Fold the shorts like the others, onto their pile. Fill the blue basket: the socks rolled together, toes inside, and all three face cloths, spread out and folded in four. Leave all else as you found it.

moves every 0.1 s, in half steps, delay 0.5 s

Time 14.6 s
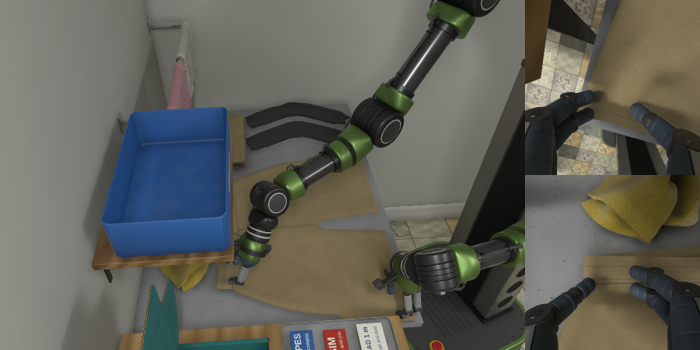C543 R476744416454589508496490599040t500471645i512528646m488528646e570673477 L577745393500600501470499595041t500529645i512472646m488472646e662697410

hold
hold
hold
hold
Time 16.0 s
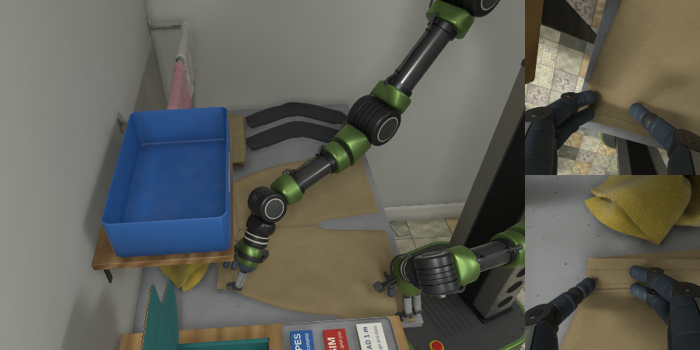C543 R475746415454589507496490599040t500471645i512528646m488528646e568670476 L577746393500600501470499595040t500529645i512472646m488472646e662697410

hold
hold
R501500503 L502500501
R502502501 L502502501
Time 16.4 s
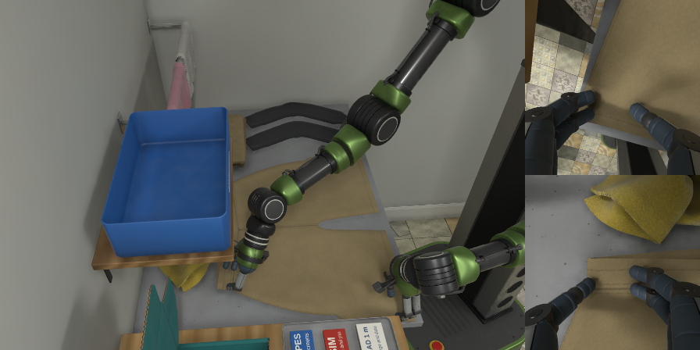C543 R475747415454589507496490599040t500471645i512528646m488528646e568670475 L577747393500600501470499595040t500529645i512472646m488472646e662697410

hold
R504502502 L502504501
hold
hold
hold
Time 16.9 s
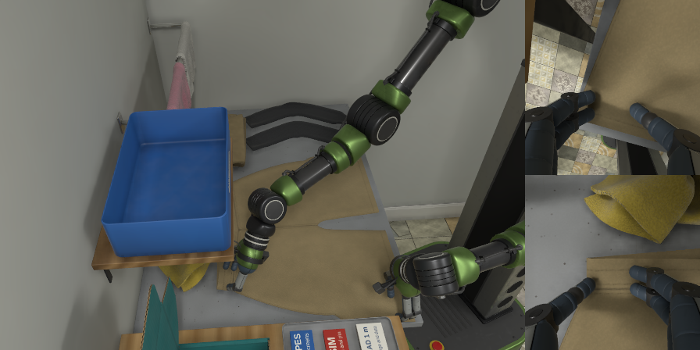C543 R475747415454589507496490599040t500471645i512528646m488528646e568669475 L577748393500600501470499595040t500529645i512472646m488472646e662697410

R502502501
L502504501t500500501m500499501
R502504501t500499500
hold
L502506501i500499500
Lt500501500
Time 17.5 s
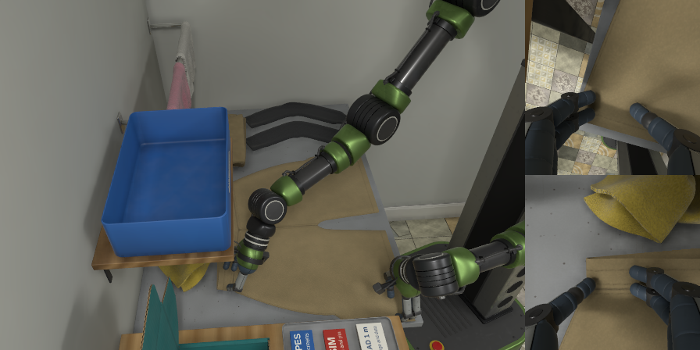C543 R475748414454589507496490599040t500471645i512528646m488528646e567669475 L578748393500600500470500595040t500529645i512472646m488472646e662697410

Rt500499501
hold
R503504504t500498501
Li500499501
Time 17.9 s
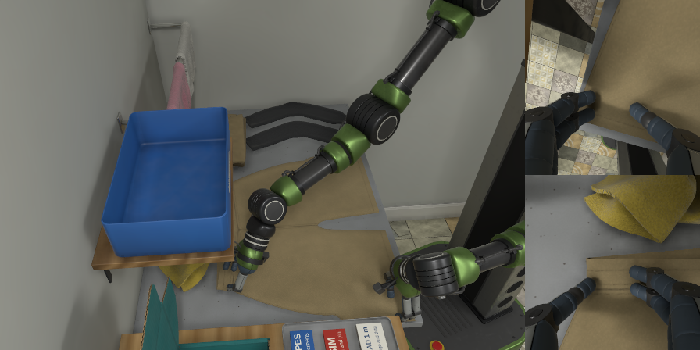C543 R475748414454589507496490599040t500471645i512528646m488528646e567669475 L577748393500600500470500595040t500529646i512472646m488472647e662697410

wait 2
R503504504503500499500t500502500i500499500m500498500 L501506503t500498500i500502500m500502500
R502504505t500507498i500495499m500495499 L500506504t500492498i500506499m500506499
R503504508504500500500t500515496i500489498m500490498 L499504506t500484495i500512497m500512497
R503504508t500521492i500484495m500483495 L501504507t500478492i500517495m500518495
R503504508504500500500t500520492i500484495m500482495 L500502509500500500500t500480492i500516495m500517495
R504502506t500514495i500488497m500484496 Lt500487496i500512497m500512497
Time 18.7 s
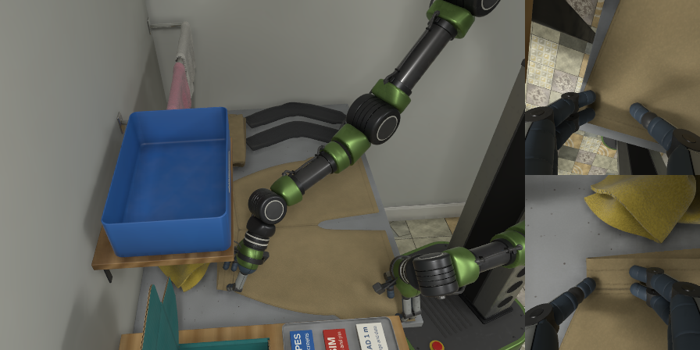C543 R475747414454589507496490599039t500471646i512528646m488528646e567669475 L577748393500600500470500595040t500529645i512472647m488472647e662697410

R501500507504500500500t500506499m500490498 L499500506t500494500i500507499m500506500
R502500505t500501502i500497501m500494500 L499500506t500500502i500503501m500502501
R501500507504500500500m500495500 L499500506t500501502i500501501m500501501
R503500508504500500500t500501501m500496500 L499498506t500502502i500501501m500500501
